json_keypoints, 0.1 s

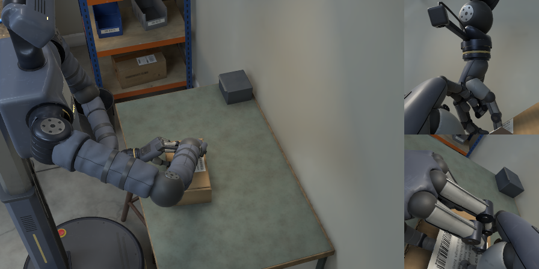R 483 -54 92, 1 1 -100, 37 93 1, 22, tips 15 30 123, 24 68 125, 6 67 124, -10 40 65, -21 39 59. L 440 -51 125, 88 -10 -47, -47 6 -88, 52, tips 15 -9 122, 23 -76 125, 6 -76 125, -10 -41 63, -22 -40 58. Base. Camera 221 -1229 1543, 17 66 -74, 97 -25 0
{"right": {"points": [482.5, -55.5, 212.2, 475.3, -73.9, 91.9, 491.1, -34.7, 92.4], "thumb": [15.4, 30.1, 123.1], "index": [23.5, 67.8, 124.6], "middle": [6.4, 67.0, 124.1], "ring": [-10.0, 40.3, 65.0], "little": [-21.1, 39.2, 58.9]}, "left": {"points": [335.5, -39.5, 181.7, 423.5, -48.8, 93.1, 457.4, -53.0, 156.4], "thumb": [15.1, -8.9, 122.2], "index": [23.4, -75.8, 125.4], "middle": [6.0, -75.7, 125.3], "ring": [-10.1, -41.4, 63.3], "little": [-21.9, -39.8, 57.6]}, "base": [0.0, 0.0, 0.000]}

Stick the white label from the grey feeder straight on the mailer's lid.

{"right": {"points": [482.2, -56.4, 205.9, 471.3, -83.3, 85.9, 492.9, -29.5, 85.9], "thumb": [14.4, 19.1, 125.1], "index": [24.2, 71.1, 125.3], "middle": [6.4, 73.7, 126.0], "ring": [-9.7, 40.0, 66.3], "little": [-20.9, 39.2, 59.5]}, "left": {"points": [335.5, -39.4, 184.1, 424.1, -49.0, 96.8, 456.6, -52.9, 157.1], "thumb": [16.1, -13.1, 123.3], "index": [23.3, -75.6, 125.4], "middle": [5.9, -75.6, 125.2], "ring": [-10.0, -41.3, 64.5], "little": [-21.7, -40.0, 57.8]}}
